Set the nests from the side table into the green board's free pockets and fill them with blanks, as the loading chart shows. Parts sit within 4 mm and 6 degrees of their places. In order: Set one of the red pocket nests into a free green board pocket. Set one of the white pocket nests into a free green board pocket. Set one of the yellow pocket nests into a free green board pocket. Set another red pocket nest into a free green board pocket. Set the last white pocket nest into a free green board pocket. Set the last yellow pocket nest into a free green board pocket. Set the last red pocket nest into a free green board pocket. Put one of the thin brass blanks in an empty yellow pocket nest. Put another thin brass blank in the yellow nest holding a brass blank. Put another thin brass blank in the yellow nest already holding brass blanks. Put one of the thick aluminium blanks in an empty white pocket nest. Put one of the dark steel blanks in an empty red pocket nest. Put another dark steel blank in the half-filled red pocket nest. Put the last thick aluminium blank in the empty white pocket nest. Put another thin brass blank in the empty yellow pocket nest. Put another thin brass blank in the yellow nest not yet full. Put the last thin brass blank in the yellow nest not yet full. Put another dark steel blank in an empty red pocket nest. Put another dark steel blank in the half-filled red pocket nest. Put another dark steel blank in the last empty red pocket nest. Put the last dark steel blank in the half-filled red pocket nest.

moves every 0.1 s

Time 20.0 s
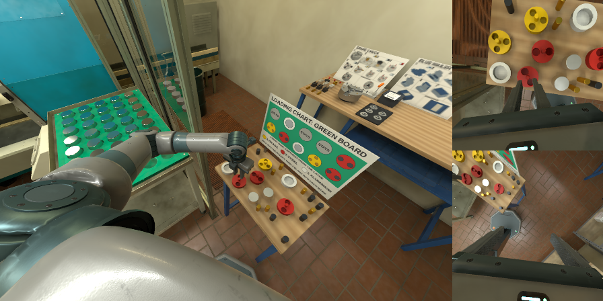C551 R607571253500600500591500458128e656528187 L512669349509599511578500438028e421607345 E525550

hold
hold
L499505500e502499501
L500511501
L501518502
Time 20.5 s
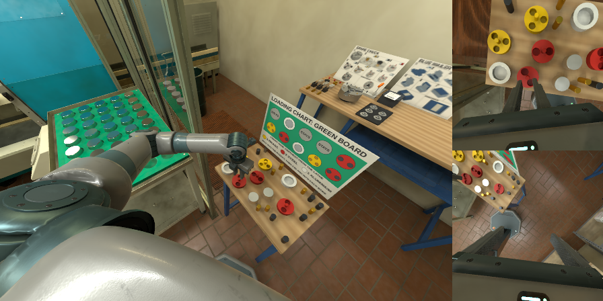C551 R607571253500600500591500458128e656528187 L512670349509599511578500438028e421607345 E525550

L502523502
L502525502500499500500
L501524502
L501520502
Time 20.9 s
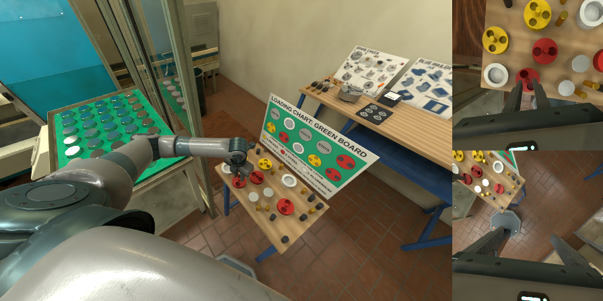C551 R607571253500600500591500458128e656528187 L513678350508599511579500438028e422610343 E525550

L500515501
L499511501
L499507500
hold
